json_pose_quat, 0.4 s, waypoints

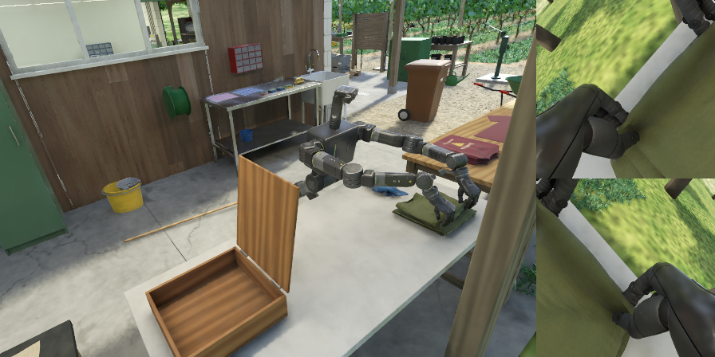R 741 -53 60, 0 1 -100, 97 24 1, 3, tips 17 34 125, 22 53 127, 7 51 126, -13 48 122, -28 49 110. L 753 135 59, 0 0 -100, -94 34 0, 3, tips 19 -36 124, 21 -56 127, 2 -52 127, -13 -47 122, -28 -49 110. Base. Camera 1222 -1356 982, -71 52 -47, 62 78 -9
{"right": {"position": [0.741, -0.053, 0.060], "rotation": [0.000, -0.614, -0.789, -0.003], "gripper": 0.003, "thumb": [0.017, 0.034, 0.125], "index": [0.022, 0.053, 0.127], "middle": [0.007, 0.051, 0.126], "ring": [-0.013, 0.048, 0.122], "little": [-0.028, 0.049, 0.110]}, "left": {"position": [0.753, 0.135, 0.059], "rotation": [0.001, -0.573, 0.819, -0.001], "gripper": 0.003, "thumb": [0.019, -0.036, 0.124], "index": [0.021, -0.056, 0.127], "middle": [0.002, -0.052, 0.127], "ring": [-0.013, -0.047, 0.122], "little": [-0.028, -0.049, 0.110]}, "base": [0.000, 0.000, 0.000]}

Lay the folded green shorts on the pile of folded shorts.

{"right": {"position": [0.742, -0.054, 0.054], "rotation": [0.001, -0.615, -0.788, -0.002], "gripper": 0.000, "thumb": [0.019, 0.063, 0.112], "index": [0.020, 0.035, 0.119], "middle": [0.005, 0.041, 0.120], "little": [-0.028, 0.050, 0.110]}, "left": {"position": [0.754, 0.136, 0.053], "rotation": [0.000, -0.574, 0.819, 0.000], "gripper": 0.000, "thumb": [0.019, -0.065, 0.112], "index": [0.020, -0.036, 0.119], "middle": [0.004, -0.043, 0.122], "ring": [-0.013, -0.048, 0.122], "little": [-0.028, -0.050, 0.110]}}
